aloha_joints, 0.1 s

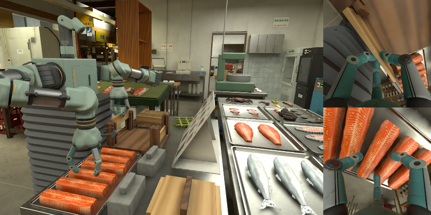R joints 103 74 -117 126 -122 91 -65, 361 -366 60, 0 0 -100, 0 -100 0, 70, tips 0 -44 147, 37 21 147, -37 21 147. L joints 84 12 -77 134 -135 130 74, 296 13 143, 2 -1 -100, 100 0 2, 4, tips 0 15 146, 6 -5 143, -6 -5 143. Torso joints 324. Base. Camera 742 -902 427, -23 94 -24, 97 24 1
[1.462, 0.207, -1.335, 2.332, -2.349, 2.270, 1.297, 0.03, 0.000, 0.015, 0.146, 0.006, -0.005, 0.143, -0.006, -0.005, 0.143, 1.804, 1.289, -2.034, 2.201, -2.134, 1.594, -1.134, 0.49, 0.000, -0.044, 0.147, 0.037, 0.021, 0.147, -0.037, 0.021, 0.147, 0.324, 0.000, 0.000, 0.000]

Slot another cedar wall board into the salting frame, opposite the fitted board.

[1.386, 0.215, -1.447, 2.332, -2.456, 2.209, 1.315, 0.07, 0.000, -0.013, 0.127, -0.001, 0.014, 0.133, 0.000, 0.013, 0.134, 1.804, 1.290, -2.034, 2.201, -2.134, 1.594, -1.136, 0.49, 0.000, -0.044, 0.147, 0.037, 0.022, 0.147, -0.037, 0.022, 0.147, 0.324, 0.000, 0.000, 0.000]
